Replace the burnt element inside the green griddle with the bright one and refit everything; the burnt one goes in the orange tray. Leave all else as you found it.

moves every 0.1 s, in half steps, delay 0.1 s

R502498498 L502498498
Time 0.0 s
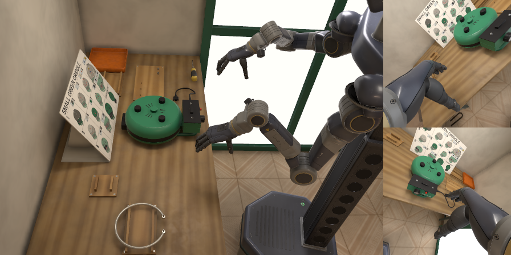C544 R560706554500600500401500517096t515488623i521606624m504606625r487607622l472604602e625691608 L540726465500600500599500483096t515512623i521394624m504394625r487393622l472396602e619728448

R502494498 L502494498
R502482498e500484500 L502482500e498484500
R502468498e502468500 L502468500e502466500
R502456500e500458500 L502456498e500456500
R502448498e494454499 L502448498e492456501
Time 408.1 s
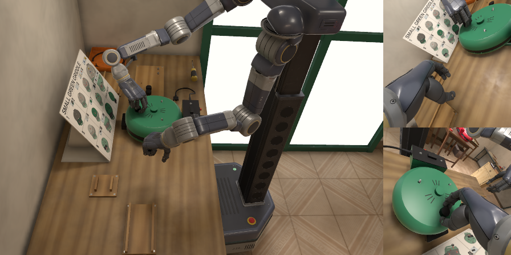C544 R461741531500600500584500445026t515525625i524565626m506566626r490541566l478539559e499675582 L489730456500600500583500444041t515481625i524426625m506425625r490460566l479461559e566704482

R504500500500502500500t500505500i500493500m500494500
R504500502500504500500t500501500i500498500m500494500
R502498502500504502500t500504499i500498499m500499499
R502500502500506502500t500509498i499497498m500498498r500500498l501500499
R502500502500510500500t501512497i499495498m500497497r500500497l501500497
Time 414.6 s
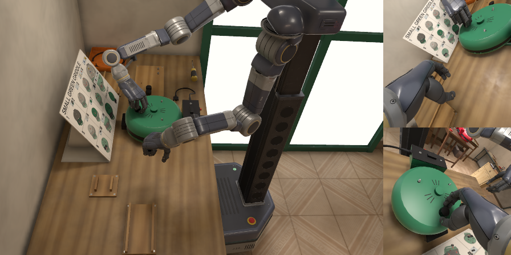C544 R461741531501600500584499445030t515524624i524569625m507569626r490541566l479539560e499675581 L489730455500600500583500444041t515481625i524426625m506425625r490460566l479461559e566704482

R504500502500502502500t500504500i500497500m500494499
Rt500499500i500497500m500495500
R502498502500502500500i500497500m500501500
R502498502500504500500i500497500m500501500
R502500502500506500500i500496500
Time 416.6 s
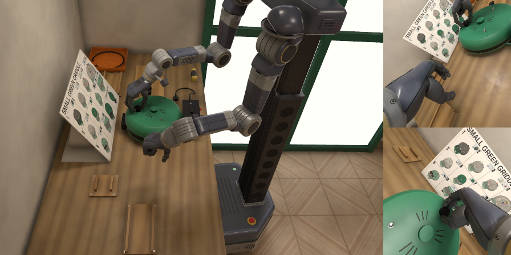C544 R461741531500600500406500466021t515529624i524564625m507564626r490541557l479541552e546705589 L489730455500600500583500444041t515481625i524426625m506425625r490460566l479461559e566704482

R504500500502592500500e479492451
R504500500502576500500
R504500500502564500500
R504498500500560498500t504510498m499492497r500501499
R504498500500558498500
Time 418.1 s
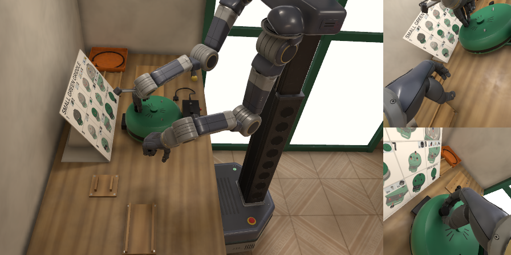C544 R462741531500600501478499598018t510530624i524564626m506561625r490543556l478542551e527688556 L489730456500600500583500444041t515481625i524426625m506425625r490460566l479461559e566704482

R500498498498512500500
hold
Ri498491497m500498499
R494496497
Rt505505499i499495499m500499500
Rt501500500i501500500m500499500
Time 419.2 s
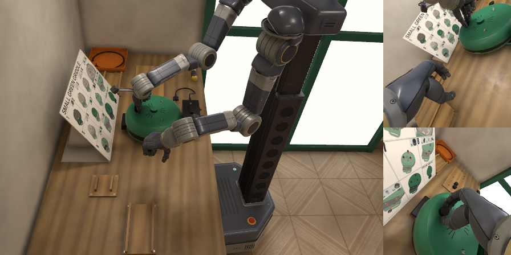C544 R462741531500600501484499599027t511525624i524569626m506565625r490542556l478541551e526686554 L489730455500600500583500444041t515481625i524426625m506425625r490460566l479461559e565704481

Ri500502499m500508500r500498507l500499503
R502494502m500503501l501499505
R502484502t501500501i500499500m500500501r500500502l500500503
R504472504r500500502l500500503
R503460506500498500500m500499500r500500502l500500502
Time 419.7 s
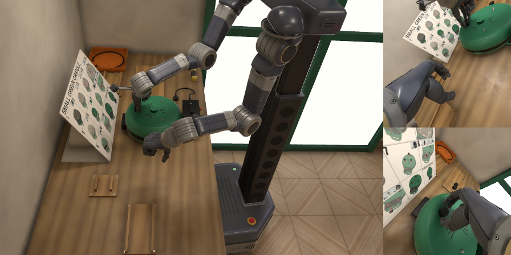C544 R462738531500600500483500599035t514522625i524571625m506572626r490541563l478540557e526686555 L489730455500600500583500444041t515481625i524426625m506425625r490460566l479461559e566704482

R502460514500492500500t501500500r500499503
R503472530500486500500r500500502
R504486549500476500500l501500501
R505494563500466500500r500500501
R505500577500458500500
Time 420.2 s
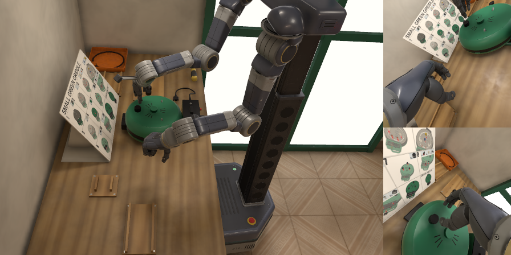C544 R462731539500600500469500595034t515522625i524571626m506571625r490540566l479540559e529692560 L489730455500600500583500444041t515481625i524426625m506425625r490460566l479461559e566704482

R506502587500454500500l500499501
R508500591500450500500
R508500591500448500500
R508504591500448500500
R508512589500448500500
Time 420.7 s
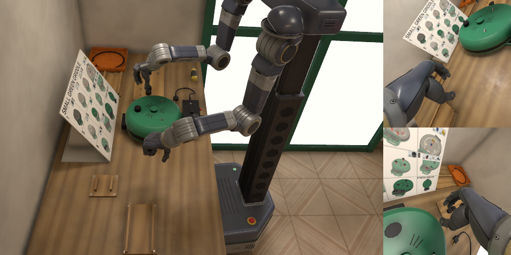C544 R463732563501600500429501571034t515522625i524571626m506571625r490540566l478539560e544704582 L489730456500600500583500444041t515481625i524426625m506425625r490460566l479461559e565704482

R506522587500450500500
R507536581500450502500
R505548575500448502500
R506552573500448500500
R506552571502450500500
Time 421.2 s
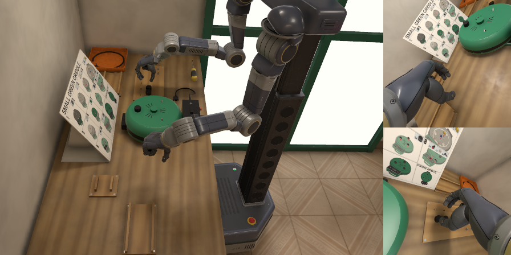C544 R465741585501600500404501528034t515522625i524571626m506571625r490540566l478539560e564706594 L489730456500600500583500444041t515481625i524426625m506425625r490460566l479461559e565704481

R505548565502456502500
R504538553500464502500
R504526537500474502500
R504514521500484500500
R503506508500492500500
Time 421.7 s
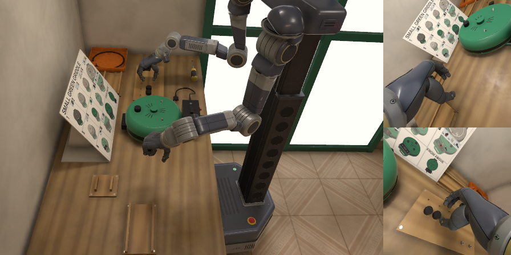C544 R466752600500600500400500494034t515522625i524571626m506571625r490540566l478539560e568705592 L489730456500600500583500444041t515481625i524426625m506425625r490460566l479461559e565704481

hold
hold
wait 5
R500500498
hold
hold
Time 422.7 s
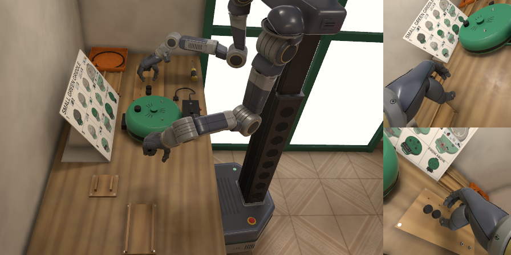C544 R466752600500600500400500493034t515522625i524571626m506571625r490540566l478539560e568705592 L489730456500600500583500444041t515481625i524426625m506425625r490460566l479461559e565704481

hold
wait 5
R502512500
R502526498
R502540498
R502548498
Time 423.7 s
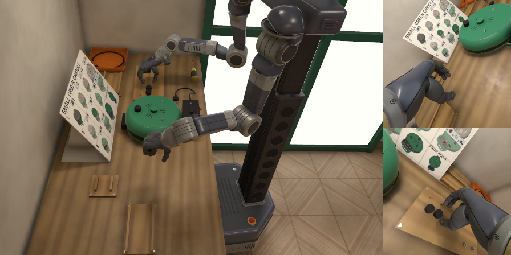C544 R466758600500600500400500493034t515522625i524571626m506571625r490540566l478539560e568705593 L489730456500600500583500444041t515481625i524426625m506425625r490460566l479461559e565704481

R502540498
R502526500
R502512500
R502504500
hold
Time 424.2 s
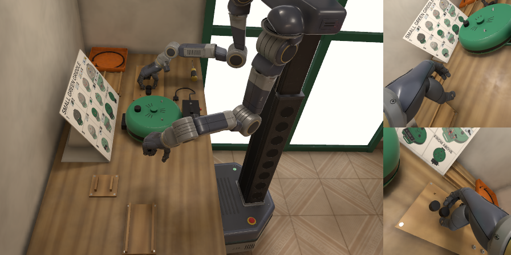C544 R466765600500600500400500493034t515522625i524571626m506571625r490540566l478539560e568705592 L489730456500600500583500444041t515481625i524426625m506425625r490460566l479461559e565704481

hold
Rt500505500i500495500m500495500
Rt500506500i500494500
Ri500494500m500495500
Rt500505500i500494500m500494500
Rt500500499i500499500
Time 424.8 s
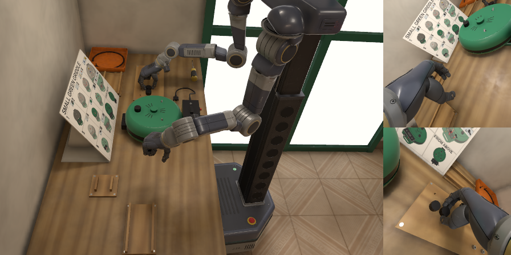C544 R466765599500600500400500493023t515527625i524565626m506565626r490540566l478539560e568705592 L489730456500600500583500444041t515481625i524426625m506425625r490460566l479461559e565704481

Rm500494500
Rt500506499i500496499m500499499
Rt501512498i499494498m500498498r500500498l501500498
Rt500510499i500496499m500499499r500500497
Rt501509498i499495499m500497499r500500497l501500497
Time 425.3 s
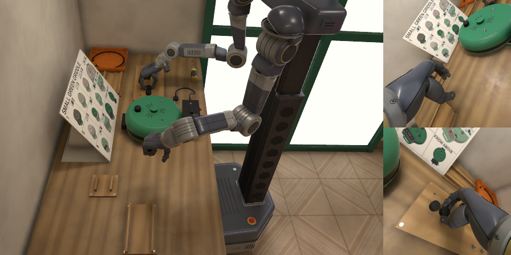C544 R466765599500600500400500493021t515528624i524564626m506564625r490540565l479539559e568705592 L489730456500600500583500444041t515481625i524426625m506425625r490460566l479461559e565704481

Rr500500497
R500496500m500496498r500500497l501500497
R500484500t501509498i499494498r500500497
R502468500r500500497l500500498
R504456498500496500500r500500497l500500498
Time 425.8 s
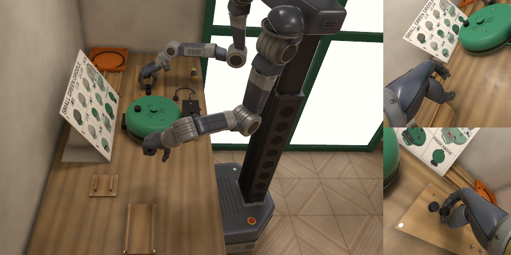C544 R465762599500600500400500493020t515528625i524564626m507563625r490540561l480539555e568705592 L489730456500600500583500444041t515481625i524426625m506425625r490460566l479461559e565704481

R505446494500492500500l500500498
R506450485500482500500t501510498r500501498l500501498
R509460475500470500500t501511497
R512458463500456500500i499494498l500501499
R513452453500444500500r499501499l500501499
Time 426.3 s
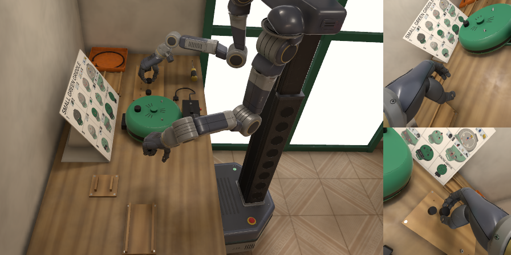C544 R467748594500600500405500470020t515529624i524564625m507564625r490540557l479540552e567705592 L489730456500600500583500444041t515481625i524426625m506425625r490460566l479461559e565704481

R514448449500438500500i499493498m499495498
R516446447500436500500t502512497r500501499l500501499
R518446448498434500500r500502499
R518450446498434498500
R517460440500434498500
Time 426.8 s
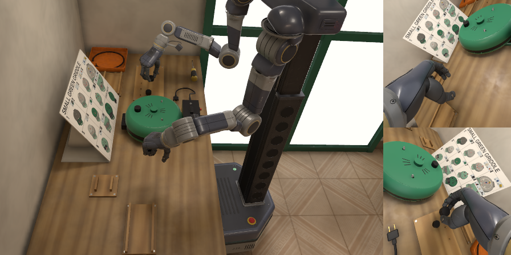C544 R471734579500600500440500420020t515529624i524564625m506563625r490542556l478541551e556706590 L489730456500600500583500444041t515481625i524426625m506425625r490460566l479461559e565704481

R520472434500434500500
R522486430498434500500
R522494428498434498500
R522498428500436498500
R523500426500436500500
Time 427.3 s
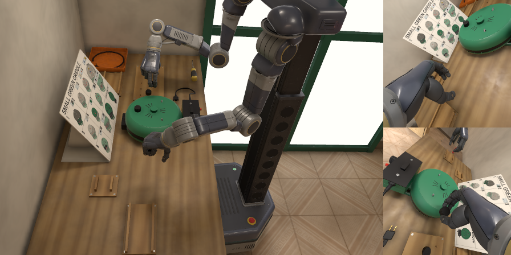C544 R477730559500600500500500400020t515529624i524564625m506563625r490543556l478541551e544704588 L489730456500600500583500444041t515481625i524426625m506425625r490460566l479461559e565704482

R523500426500436500500
R523498426500436500500e455484473
R522498428498436500500
R523498426498436500500
R522498428500436500500
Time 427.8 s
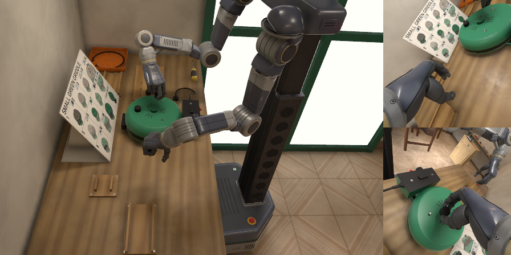C544 R482730538500600500559500419020t515529624i524564625m506563625r490543556l478541551e532700581 L489730456500600500583500444041t515481625i524426625m506425625r490460566l479461559e566704482

R522500428500436500500
R522500434498442500500
R519498442498448500500
R515504453500458500500
R512510467500470500500t500512497i499492498m500496499
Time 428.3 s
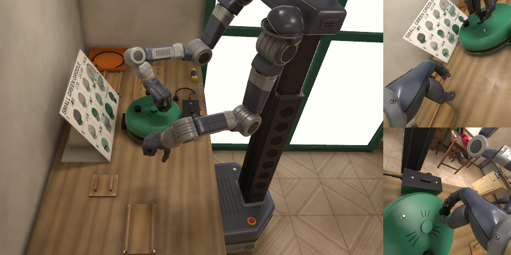C544 R487731522500600500590500457020t515529624i524564625m506563625r490543556l478541551e523693573 L489730455500600500583500444041t515481625i524426625m506425625r490460566l479461559e566704482

R508520481498482500500
R505528493498492500500
R502520500
hold
hold
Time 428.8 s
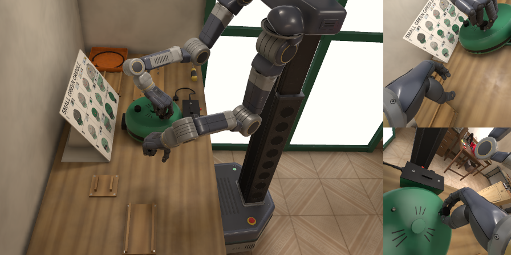C544 R488736517500600500595500469020t514529624i524564625m506564625r490543556l478541551e520690569 L489730456500600500583500444041t515481625i524426625m506425625r490460566l479461559e566704482

hold
hold
Rt503512497
hold
R502498504
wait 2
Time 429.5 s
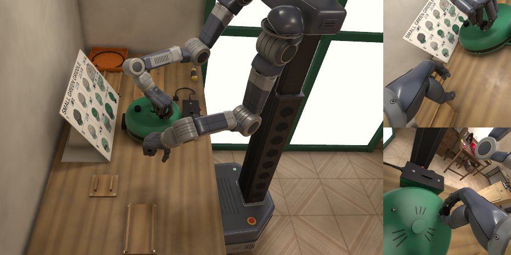C544 R488736518500600500595500468020t515529624i524564625m506563625r490543556l478541551e520690569 L489730455500600500583500444041t515481625i524426625m506425625r490460566l479461559e566704482

hold
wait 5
R502508504
R499514506
R500514504
R502510502500500502500
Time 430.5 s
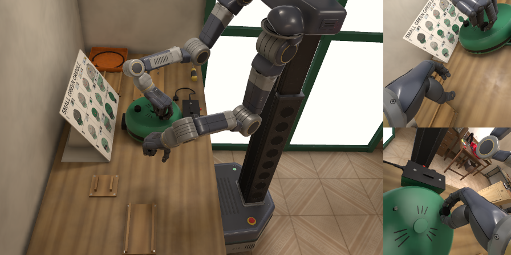C544 R488738518500600500595500468020t515529624i524564625m506563625r490543556l478541551e520691569 L489730455500600500583500444041t515481625i524426625m506425625r490460566l479461559e566704482

hold
hold
R502502502
hold
hold
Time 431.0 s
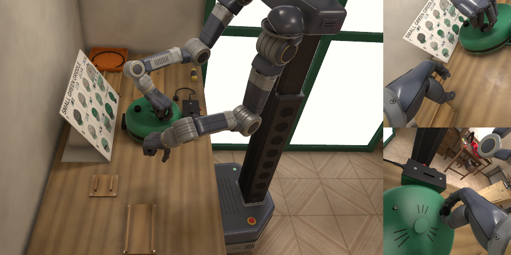C544 R488739518500600500595500469020t515529624i524564626m506563625r490543556l478541551e520691569 L489730455500600500583500444041t515481625i524426625m506425625r490460566l479461559e566704482

R502502502
R502506502
hold
hold
hold
R502500504500516500500
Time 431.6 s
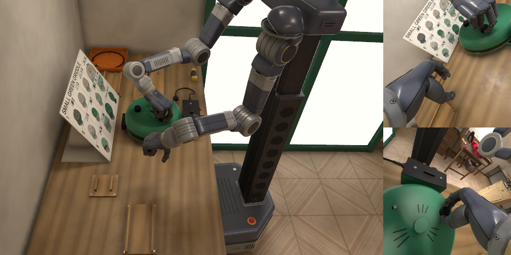C544 R488740518499600500595500469020t515529624i524564625m506563625r490543556l478541551e520691569 L489730455500600500583500444041t515481625i524426625m506425625r490460566l479461559e566704482

R502500504500534500500
R504500504500556500500
R504500504500576500500
R504500504500592500500
R506500505500604500500
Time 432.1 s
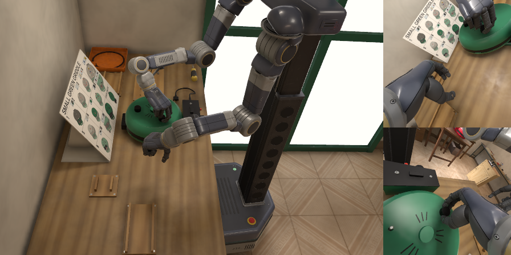C544 R488740518500600500568500427020t514529624i524563625m506564625r490543556l478541551e533699576 L489730455500600500583500444041t515481625i524426625m506425625r490460566l479461559e566704482

R506500503500608500500
R506502503500606500500
R506502503500602500500
R506500503500600502500
R506500501500594502500
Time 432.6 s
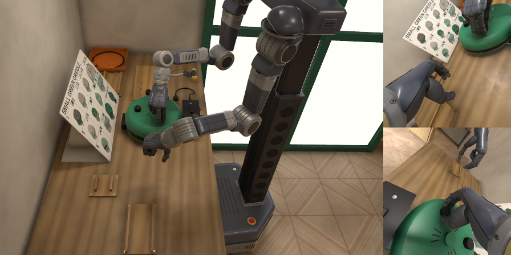C544 R488740518500600501475501403020t513529624i524564626m506564626r490543556l478541551e555705588 L489730455500600500583500444041t515481625i524426625m506425625r490460566l479461559e566704482

R506502501500588500500t505511497i498491497
R506502501500586500500
R506502501502586500500
R506500499502586500500
R506502499500594500500
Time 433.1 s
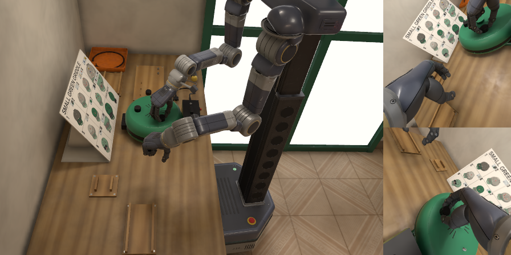C544 R488740518501600500411501455020t515530624i524564625m506564626r490543556l478541551e557706591 L489730456500600500583500444041t515481625i524426625m506425625r490460566l479461559e565704482

R504502498500602500500
R504500498502606500500e465488419
R504500498502608500500
R502500496502608498500
R502500498502606498500
